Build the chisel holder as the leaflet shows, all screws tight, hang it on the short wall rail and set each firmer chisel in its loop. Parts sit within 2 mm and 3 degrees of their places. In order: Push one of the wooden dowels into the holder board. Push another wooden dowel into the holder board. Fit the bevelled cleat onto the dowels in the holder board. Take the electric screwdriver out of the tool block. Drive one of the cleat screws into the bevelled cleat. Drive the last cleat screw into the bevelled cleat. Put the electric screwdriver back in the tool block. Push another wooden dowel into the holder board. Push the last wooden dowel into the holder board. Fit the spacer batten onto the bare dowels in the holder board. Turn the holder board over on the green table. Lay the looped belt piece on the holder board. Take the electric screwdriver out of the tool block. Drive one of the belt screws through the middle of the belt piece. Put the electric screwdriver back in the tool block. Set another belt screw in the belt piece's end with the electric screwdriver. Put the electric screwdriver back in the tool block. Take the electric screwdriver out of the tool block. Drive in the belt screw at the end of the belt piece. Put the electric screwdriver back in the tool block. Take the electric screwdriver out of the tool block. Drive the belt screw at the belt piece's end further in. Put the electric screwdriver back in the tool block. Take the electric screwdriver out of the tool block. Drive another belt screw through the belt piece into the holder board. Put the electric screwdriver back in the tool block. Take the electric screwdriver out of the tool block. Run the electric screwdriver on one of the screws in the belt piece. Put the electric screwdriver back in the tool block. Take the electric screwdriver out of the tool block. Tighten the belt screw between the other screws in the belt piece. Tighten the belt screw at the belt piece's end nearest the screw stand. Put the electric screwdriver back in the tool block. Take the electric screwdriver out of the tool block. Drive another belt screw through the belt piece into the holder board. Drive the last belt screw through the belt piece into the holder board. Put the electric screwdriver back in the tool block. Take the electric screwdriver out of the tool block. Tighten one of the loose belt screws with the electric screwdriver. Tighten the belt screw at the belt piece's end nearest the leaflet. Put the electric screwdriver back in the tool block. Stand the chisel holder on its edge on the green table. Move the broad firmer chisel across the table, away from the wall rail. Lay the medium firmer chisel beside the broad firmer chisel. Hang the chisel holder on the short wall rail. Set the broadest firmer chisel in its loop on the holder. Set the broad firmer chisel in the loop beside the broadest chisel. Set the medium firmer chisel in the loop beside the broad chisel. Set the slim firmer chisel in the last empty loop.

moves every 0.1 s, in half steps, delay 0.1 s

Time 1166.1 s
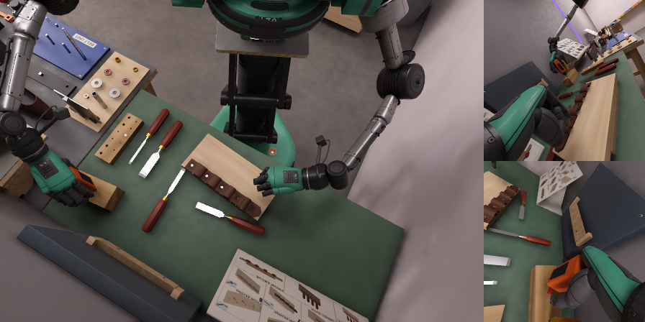C570 R404687300502600501558500418070t515504625i521589625m504589625r487590622l473592608e400621397 L526699306450587499587550501000t521456581i518452625m506456574r490460566l478461560e621663369

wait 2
Rt500504500i500494500m500495500r500495500l500493501
hold
Rt500504500i500494500m500495500r500495500l500494500
Rt500504500i500495500m500495500r500495500l500496500
Rt500504500i500495500m500495500r500495500l500496500
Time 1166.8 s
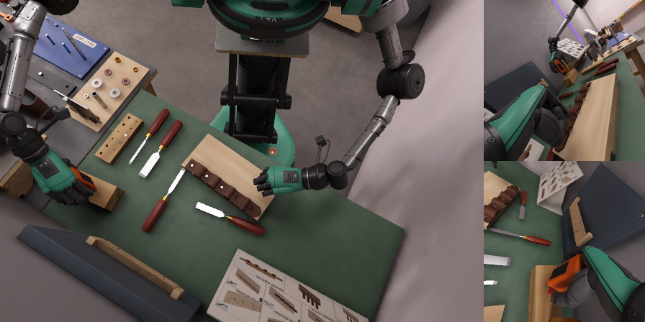C570 R405687300501600501558500418061t515507625i521583625m504584625r487585622l473584609e400621397 L526699306450587499587550501000t521456581i518452625m506456574r490460566l478461560e621663369

Rt500498500i500495500m500495500r500495500l500495500
Rt500497500i500495500m500495500r500495500l500496500
Ri500495500m500495500r500495500l500496500
Ri500495500m500495500r500495500l500495500
Ri500495500m500495500r500495500
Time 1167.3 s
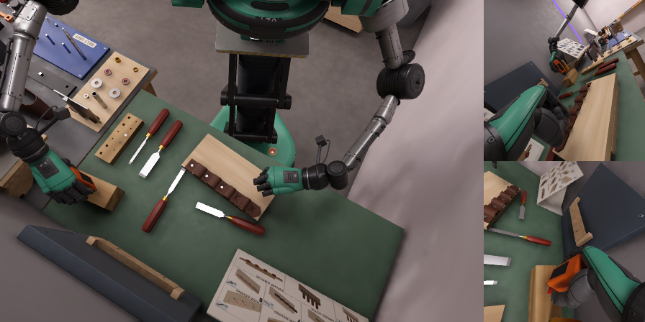C570 R405687300501600501558500418053t515507625i521575625m504576625r488577622l473577609e400621397 L526699306450587499587550501000t521456581i518452625m506456574r490460566l478461560e621663369

Ri500501500m500495500r500495500l500495500
Rt500509499i500497499m500498499r500494500
Rt501527497i500488497m500495498
Rt503540491i499479494m500490496
Rt503534490i499476493m500487495r500492498
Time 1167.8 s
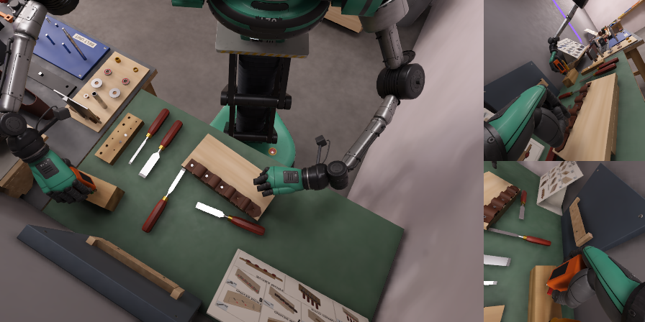C570 R405687300502600501558500418040t515517624i521572625m504573625r487569622l473571609e400621397 L526699306450587499587550501000t521456581i518452625m506456574r490460566l478461560e621663369

R500482502t503535488i499471491m500481495l500499500
R500450500r501492498l500493500
R500438500i500471491r501492498
R500460502t502536487
R501484504
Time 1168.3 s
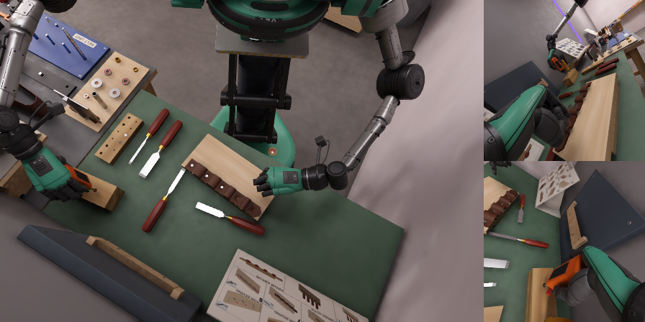C570 R405680299502600501558500418035t517520624i520571625m503570626r487566622l473565609e400620399 L526699305450587500587550501000t521456581i518452625m506456574r490460566l478461560e621663369

hold
hold
hold
R506456501
R518418504t500537487i500471490r501493498
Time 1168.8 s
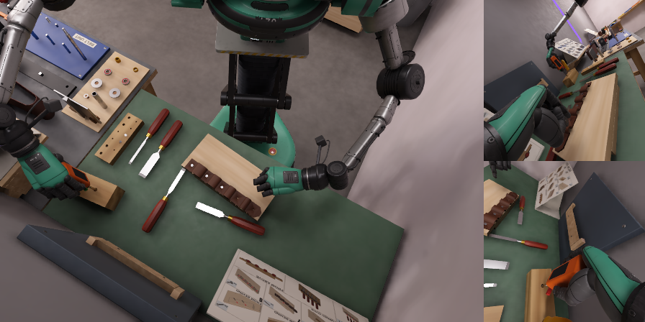C570 R405678300502600501558500418035t516520624i520571626m503570626r487566622l473564609e400619399 L526699306450587500587550501000t521456581i518452625m506456574r490460566l478461560e621663369

R549424511500498500500
R582462517500494500500
R603490518500494500500
R605502516500494500500
R605508518500492500500
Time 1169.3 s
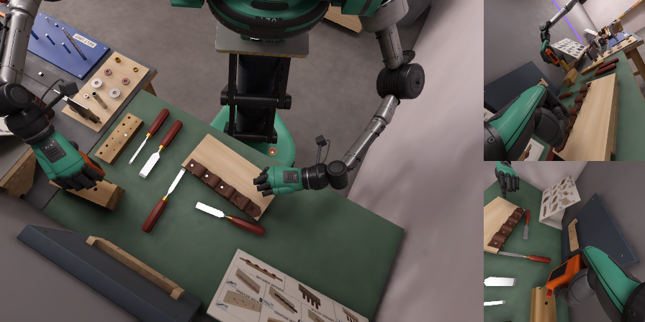C570 R422666303501600501560500420036t515519624i524569626m504570626r487564622l473564609e399617403 L526699306450587500587550501000t521456581i518452625m506456574r490460566l478461560e621663369

R604508520500492500500
R604506520500494500500i496474490m501483493
R604506520500494500500
R605508518498492500500e503502476
R605508518498492500500e504500474
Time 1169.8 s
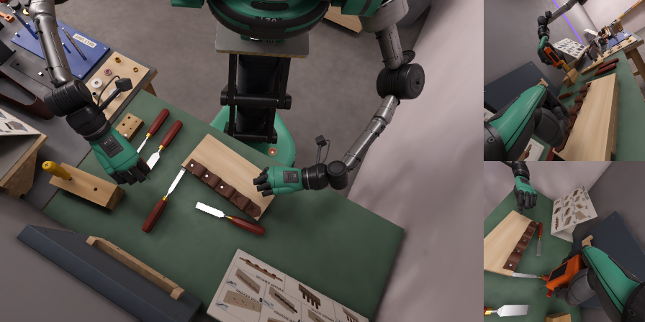C570 R449669307501600501565500424036t515519624i522569626m504570626r487564621l473564609e399618402 L526699306450587499587550501000t521456581i518452625m506456574r490460566l478461560e621663369

R603508518500494498500
R602508520500494498500
R604506520500494500500
R600508519498494500500
R580518517498494500500
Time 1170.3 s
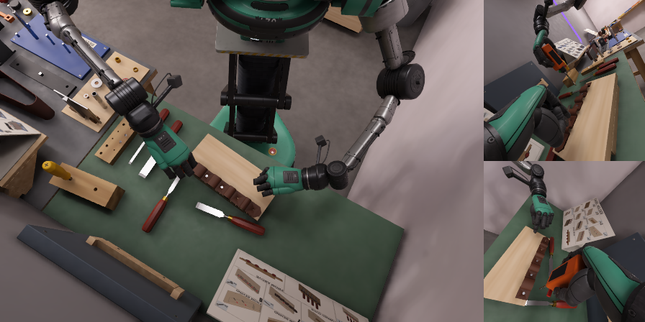C570 R476672312501600500570500428036t515519624i522569626m504570626r487563621l473564609e402619392 L526699306450587499587550501000t521456581i518452625m506456574r490460566l478461560e621663369

R553526510t503538487i498473490
R525518506500498500500
hold
R500498502
hold
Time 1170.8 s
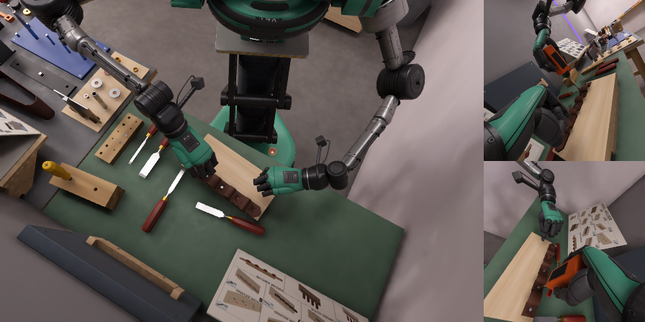C570 R486676314501600500571499430036t515519624i520569626m504569626r487563621l473564609e404622385 L526699306450587499587550501000t521456581i518452625m506456574r490460566l478461560e621663369

hold
R500502502499500496500
R500506502497500493500
hold
R500500502
hold
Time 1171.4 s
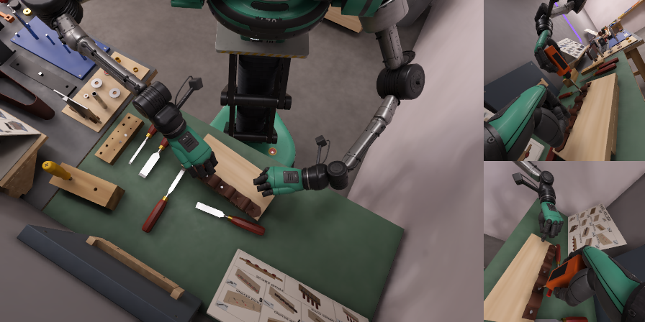C570 R486677314504600499571496430036t515519624i520569626m504569626r487563621l473564609e404623387 L526699306450587499587550501000t521456581i518452625m506456574r490460566l478461560e621663369

hold
hold
R500500500
R500504500 L499504504
R502506500 L495524521499500496500
R501506502 L493546539500500490500
